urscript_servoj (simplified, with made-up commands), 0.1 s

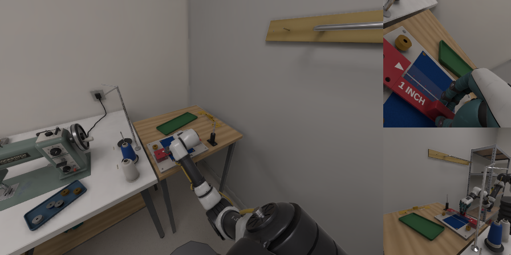R joints 19 13 108 -2 -78 3, 540 -343 49, 21 -22 -95, 97 -8 23, 10, tips 15 33 124, 24 58 125, 7 58 125, -10 40 60, -21 40 55. Torso joints 443. Base. Head -38 35. Camera 62 -58 567, 65 -50 -58, -61 -79 0
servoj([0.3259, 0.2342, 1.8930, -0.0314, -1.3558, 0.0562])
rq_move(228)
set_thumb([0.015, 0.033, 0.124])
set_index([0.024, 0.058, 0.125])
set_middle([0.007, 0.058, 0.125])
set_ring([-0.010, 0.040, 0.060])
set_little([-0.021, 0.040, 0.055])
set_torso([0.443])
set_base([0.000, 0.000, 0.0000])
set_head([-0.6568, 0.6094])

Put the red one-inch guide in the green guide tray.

servoj([0.3326, 0.2338, 1.8954, -0.0306, -1.3637, 0.0546])
rq_move(255)
set_thumb([0.018, 0.053, 0.117])
set_index([0.021, 0.048, 0.121])
set_middle([0.006, 0.049, 0.120])
set_ring([-0.010, 0.041, 0.057])
set_little([-0.021, 0.041, 0.053])
set_base([0.000, 0.000, -0.0002])
